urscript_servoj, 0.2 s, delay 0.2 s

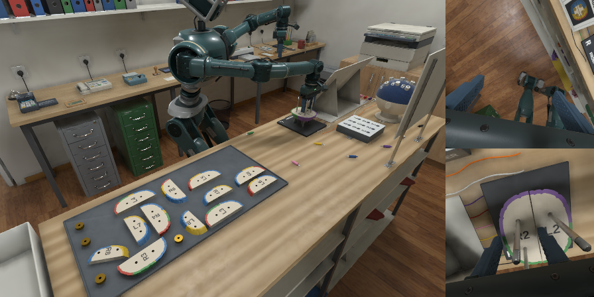R joints 86 -6 -93 42 -90 85 82, 569 36 89, 0 0 -100, -55 -83 0, 57. L joints 123 72 -99 114 -71 106 -125, 368 331 284, 0 0 -100, 19 -98 0, 110. Torso joints 367. Base. Camera 535 -1219 642, -27 79 -56, 95 31 -2
servoj([1.5072, -0.1127, -1.6290, 0.7307, -1.5779, 1.4898, 1.4319]) # right
rq_move(123) # right
servoj([2.1398, 1.2526, -1.7205, 1.9912, -1.2450, 1.8516, -2.1797]) # left
rq_move(0) # left
set_torso([0.367])
set_base([0.000, 0.000, 0.0000])

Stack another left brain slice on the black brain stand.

servoj([1.5164, -0.0976, -1.6260, 0.7594, -1.5748, 1.4973, 1.4451]) # right
rq_move(103) # right
servoj([2.1401, 1.2527, -1.7203, 1.9921, -1.2446, 1.8519, -2.1788]) # left
set_base([0.000, 0.000, 0.0001])
